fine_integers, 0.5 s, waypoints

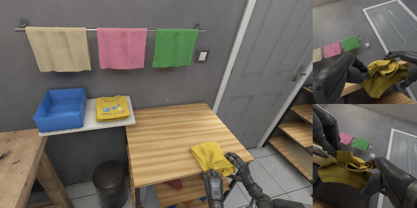R 453 -141 -8, 87 41 -28, 31 0 95, 96, tips 15 -11 123, 21 106 124, 4 106 126, -12 106 122, -28 104 102. L 407 -31 25, 82 -41 -40, -44 0 -90, 0, tips 14 -41 125, 22 -49 125, 3 -50 126, -13 -47 122, -28 -49 109. Base. Camera 62 390 731, 78 -24 -58, -25 -97 6
45325,-14072,-805,12612,17270,14065,9600,1503,-1079,12321,2126,10558,12427,379,10597,12562,-1228,10578,12176,-2842,10396,10244,40717,-3133,2511,-13914,18158,-13422,0,1403,-4065,12452,2158,-4875,12517,325,-4982,12629,-1253,-4683,12184,-2777,-4938,10918,0,0,0

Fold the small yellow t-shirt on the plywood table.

44855,-13454,-336,12614,17268,14067,7936,1522,323,12446,2123,9867,12593,384,9836,12558,-1222,9625,12173,-2766,9750,10586,40700,-3138,2519,-13908,18155,-13426,0,1915,-7117,10955,1890,-3166,11693,497,-3979,12065,-1253,-4755,12182,-2773,-5010,10916,-5,-1,-1
